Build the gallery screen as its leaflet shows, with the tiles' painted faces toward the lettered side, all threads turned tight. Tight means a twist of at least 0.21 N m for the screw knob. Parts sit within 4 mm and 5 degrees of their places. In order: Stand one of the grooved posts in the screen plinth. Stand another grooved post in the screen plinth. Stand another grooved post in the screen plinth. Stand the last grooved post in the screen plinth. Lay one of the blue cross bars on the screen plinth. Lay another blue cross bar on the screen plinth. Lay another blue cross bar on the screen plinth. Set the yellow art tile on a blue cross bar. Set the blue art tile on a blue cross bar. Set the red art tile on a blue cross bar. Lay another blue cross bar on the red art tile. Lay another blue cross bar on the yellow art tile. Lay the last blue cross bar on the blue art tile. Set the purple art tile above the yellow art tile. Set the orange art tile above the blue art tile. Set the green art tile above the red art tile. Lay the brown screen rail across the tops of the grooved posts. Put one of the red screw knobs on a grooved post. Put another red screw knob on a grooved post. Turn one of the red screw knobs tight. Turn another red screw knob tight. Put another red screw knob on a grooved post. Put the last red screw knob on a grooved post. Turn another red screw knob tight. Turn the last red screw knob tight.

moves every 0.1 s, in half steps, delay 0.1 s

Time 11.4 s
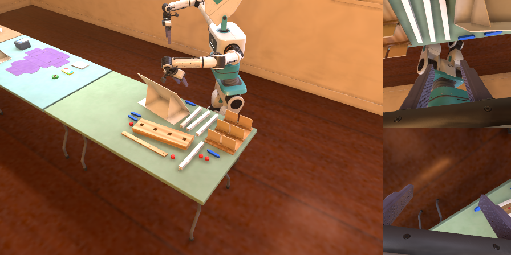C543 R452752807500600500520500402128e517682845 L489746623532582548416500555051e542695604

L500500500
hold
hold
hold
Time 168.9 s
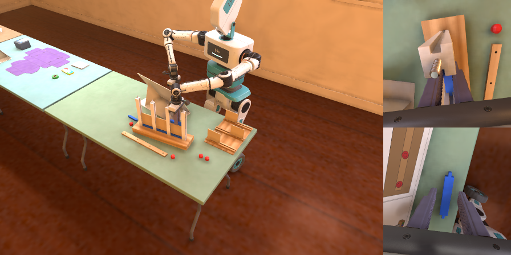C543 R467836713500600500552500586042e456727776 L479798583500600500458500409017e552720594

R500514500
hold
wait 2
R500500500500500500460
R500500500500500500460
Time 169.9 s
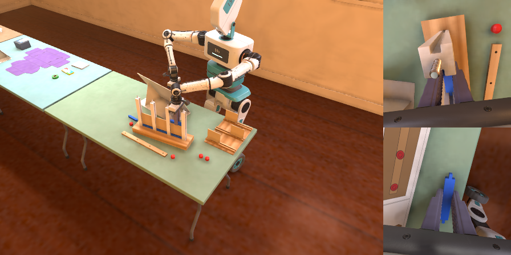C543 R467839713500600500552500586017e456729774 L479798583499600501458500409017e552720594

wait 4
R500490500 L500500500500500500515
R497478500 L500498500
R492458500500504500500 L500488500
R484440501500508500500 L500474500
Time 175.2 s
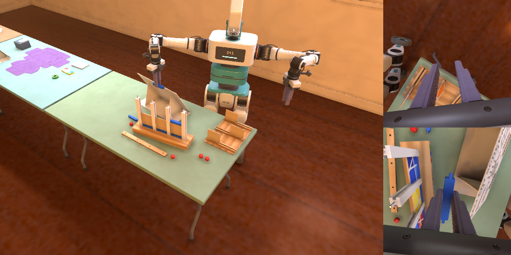C543 R447758632500600501556500583017e440709704 L651752582500600500518500402032e695705639

B497500545
R498500502 B497500534
L498500500 B498500524
B499500513
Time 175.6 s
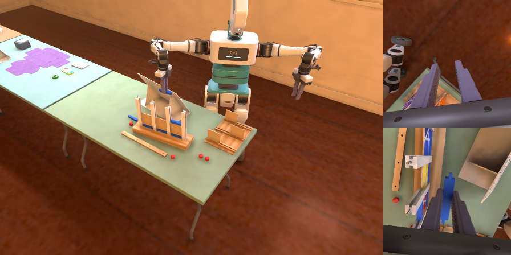C543 R460758615499600500543500590017e442709684 L669752596499600500532500405032e705705660

R496502500 L496500498
hold
hold
hold
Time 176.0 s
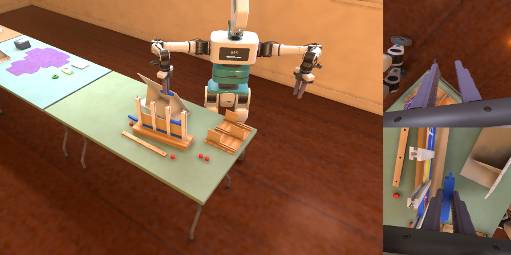C543 R461758614500600500542500591017e442710684 L670752598500600500534500406032e705705661

hold
E492500
E470500
E438499
E406500
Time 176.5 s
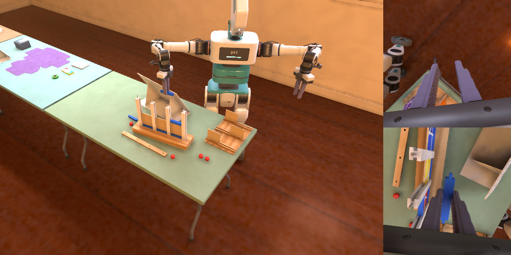C543 R461758614500600500542500591017e442710684 L670752598500600500534500406032e705705661

E381500
E369500
E371500
E387500
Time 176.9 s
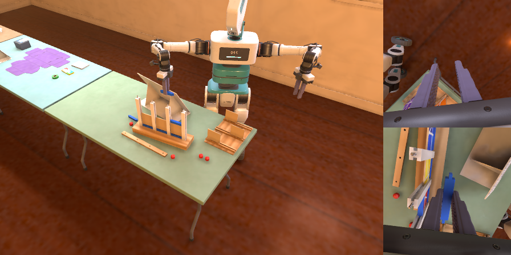C543 R461758614500600500542500591017e442710684 L670752598500600500534500406032e705705661

E417500
E452500
hold
hold
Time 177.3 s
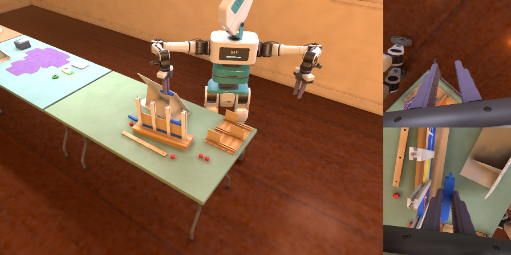C543 R461758614500600500542500591017e442710684 L670752598500600500534500406032e705705661

hold
hold
hold
hold
R493498492
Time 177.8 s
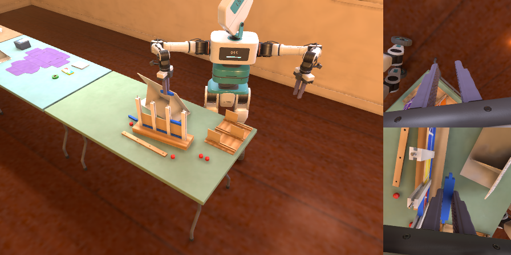C543 R461758614500600500542500591017e442710684 L670752598500600500534500406032e705705661

R486496482
R479494466
R470494451
R463500443
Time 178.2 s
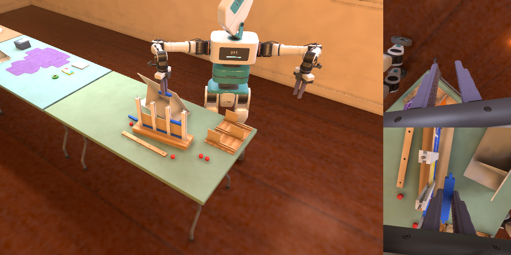C543 R457757608500600501542499591017e443709681 L670752598500600500534500406032e705705661

R464512446
R472526461
R484536475
R493534489497502500500
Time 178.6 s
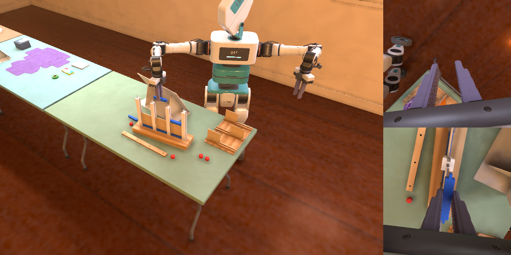C543 R451761598500600501542499591017e447708672 L670752598500600500534500406032e705705661

R497524498
R500512500
hold
hold
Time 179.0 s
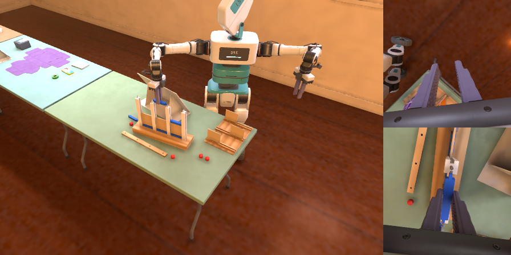C543 R450766597500600500543500590017e446709672 L670752598500600500534500406032e705705661

hold
R499506502
R499516502501500498500
R500526500
R500536500
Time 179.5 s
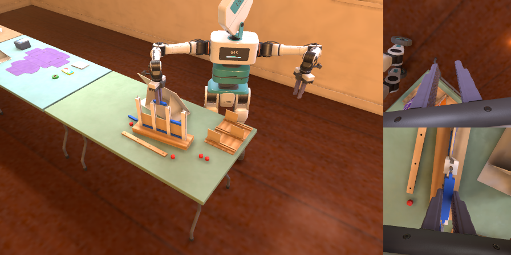C543 R450768597501600500543500590017e446711672 L670752598500600500534500406032e705705661

R500556500e498508503
R500574500
R500580500
R499582502
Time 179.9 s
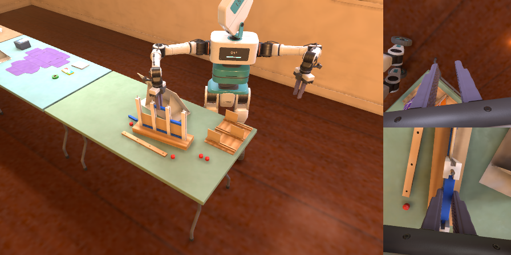C543 R450782597501600500543499590017e446714672 L670752598500600500534500406032e705705661

R498574499
R500560500
R500540500
R500522500
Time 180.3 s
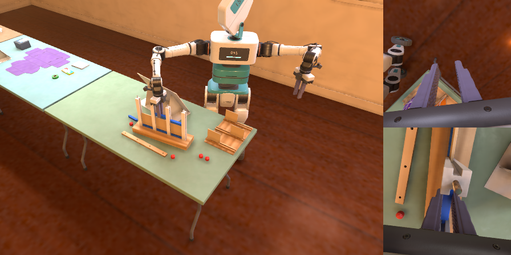C543 R450797597501600500543499590017e446718671 L670752598500600500534500406032e705705661

hold
hold
hold
R500500500
R500500500500500500525
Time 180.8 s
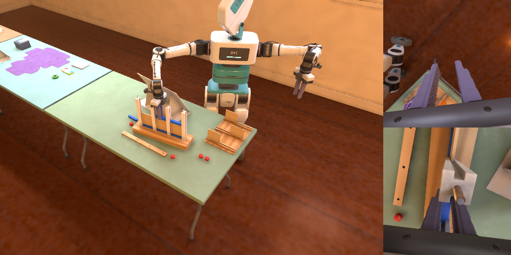C543 R450798597501600500543500590017e446719671 L670752598500600500534500406032e705705661

hold
hold
hold
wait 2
R500498500
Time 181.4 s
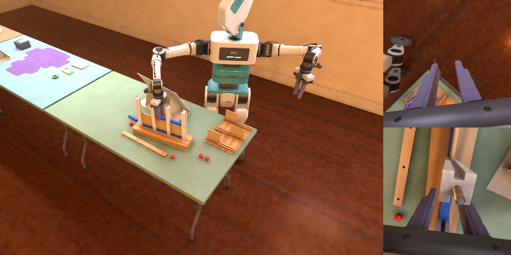C543 R450798597501600500543500590042e446719671 L670752598500600500534500406032e705705661

R500488500
R500476500
R500452500
R500430500e499476504
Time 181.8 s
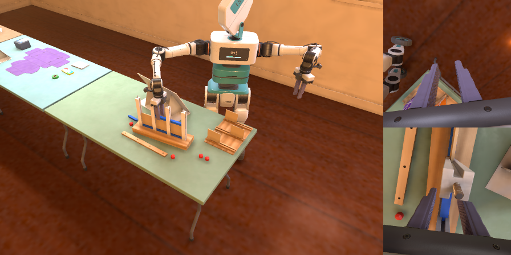C543 R450796597501600500543500590042e446718672 L670752598500600500534500406032e705705661

R500412500e501468498
R500402500
R500396500502508501500
R500396500502518501500
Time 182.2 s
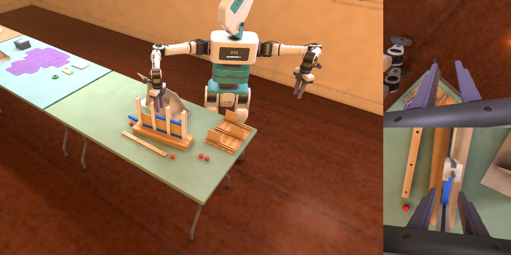C543 R450777597501600500543500590042e446712673 L670752598500600500534500406032e705705661

R500398500500530500500
R498404503501544498500
R487422510503556500500e510468497
R474448520502564501500
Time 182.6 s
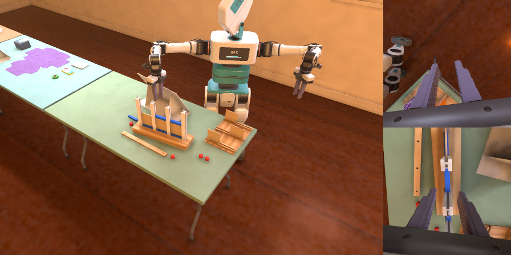C543 R450754598501600500562500578042e448706670 L670752598500600500534500406032e705705661

R454484535500568500500
R437512547500568500500
R428530556500566500500
R424538558502566501500
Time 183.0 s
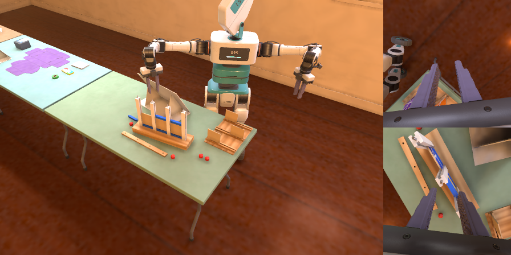C543 R440749605501600500593499538042e445705676 L670752598500600500534500406032e705705661

R424542558502566501500
R424540558500566500500
R423540559500566500500
R423540559500566500500
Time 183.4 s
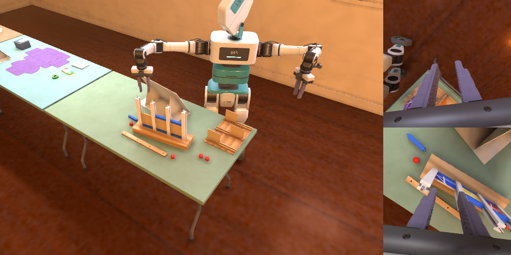C543 R421759619501600500598499481042e441712690 L670752598500600500534500406032e705705661

R423540559502566501500
R424540558502566501500
R426540559502566501500
R428542556499566502500
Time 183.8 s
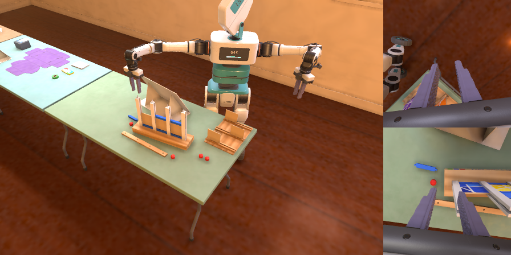C543 R407767631501600501580500441042e440715696 L670752598500600500534500406032e705705661

R440552547499566502500
R453564537502566501500
R470578522502566501500
R484590510499566502500
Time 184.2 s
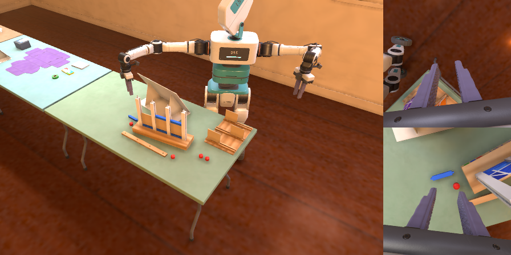C543 R393778641501600500541500409042e439718700 L670752598500600500534500406032e705705661

R493598505499566502500
R499602502499566502500
R501602498500566500500
R501600498500566500500e500508467
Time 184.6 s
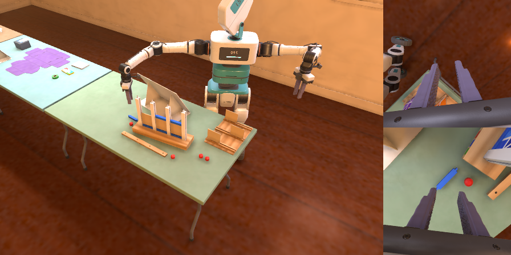C543 R391803643500600501485501401042e439721697 L670752598500600500534500406032e705705661

R498592499499560502500e503508467
R498576499497550500500
R498552499497536500500
R500532500500522500500
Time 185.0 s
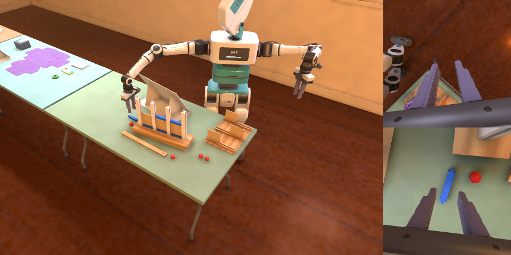C543 R391822643500600500445500416042e440724690 L670752598500600500534500406032e705705661

R500516500
hold
R500498500499500502500
hold
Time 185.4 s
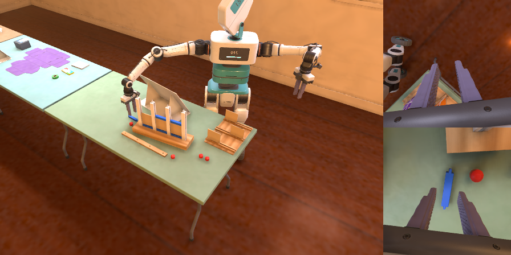C543 R391825643500600500440500420042e441725688 L670752598500600500534500406032e705705661

hold
R501516498
R501534498
R500548500
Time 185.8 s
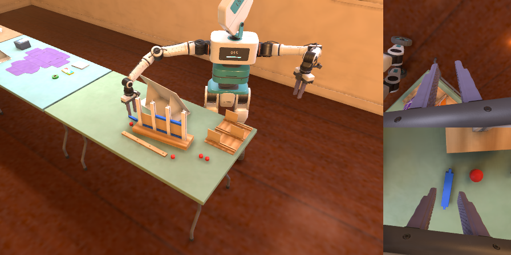C543 R391827643500600500440500420042e441726687 L670752598500600500534500406032e705705661

R498554499
R498546499
R500532500
R500514500500498500500
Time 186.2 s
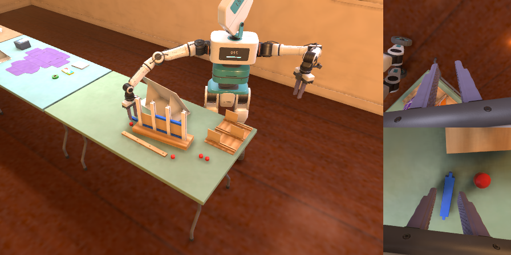C543 R391837643500600500440500420042e443732682 L670752598500600500534500406032e705705661

R500504500
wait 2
R500500500500500500460
R500500500500500500460
R500500500500500500460
hold
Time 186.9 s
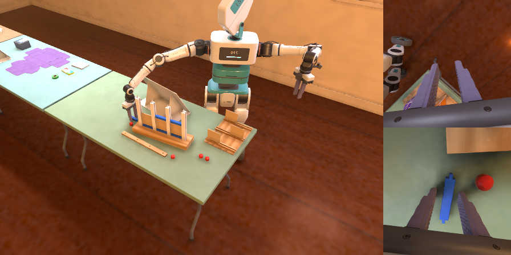C543 R391839643500600500440500420042e444734681 L670752598500600500534500406032e705705661

hold
R500500500500500500475
hold
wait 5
R500490500
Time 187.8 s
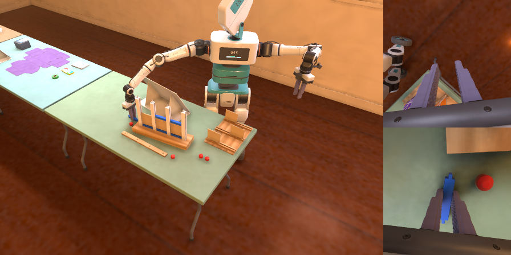C543 R391839643500600500440500420017e444734681 L670752598500600500534500406032e705705661

R500478500
R499458502
R500436500
R502416501501498498500
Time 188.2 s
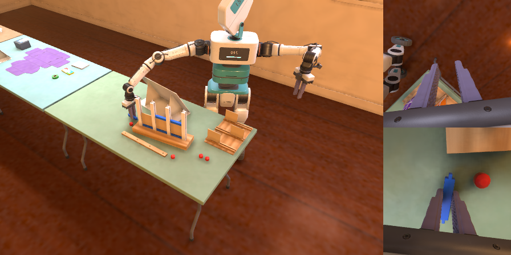C543 R391834642500600500440500420017e442730684 L670752598500600500534500406032e705705661

R502404501
R502398501500496500500
R500396500500494500500
R500396500
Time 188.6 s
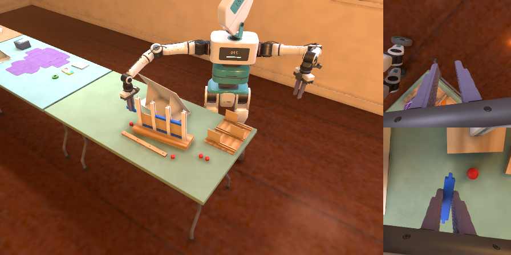C543 R391813642500600500442500419017e440722695 L670752598500600500534500406032e705705661

R501396498501496498500
R501396498501494498500
R502396501
R502396501500496500500
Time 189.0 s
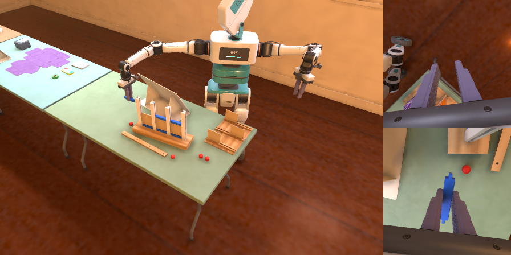C543 R391790642500600500445500416017e439719700 L670752598500600500534500406032e705705661

R502396497500494500500
R511406489503494500500e501476476 Le499500502
R523422477503494500500e504472472
R538442461
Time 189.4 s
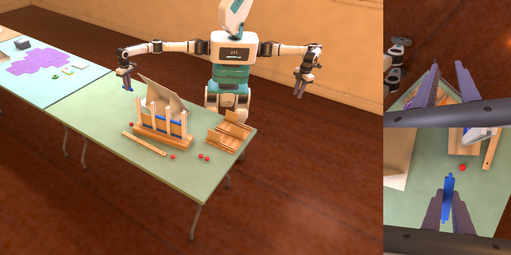C543 R392765641500600500448500414017e440714697 L670752598500600500534500406032e705705661

R556464448501496498500
R568480436501494498500
R572488427498494499500
R576492425498496499500
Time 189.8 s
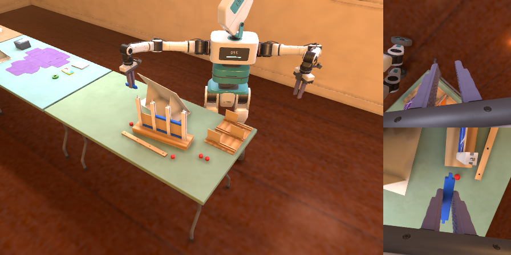C543 R405758629500600501452500412017e441711691 L670752598500600500534500406032e705705661

R575494427498496499500
R570500433498494499500
R563510440498494499500
R545524456500496500500
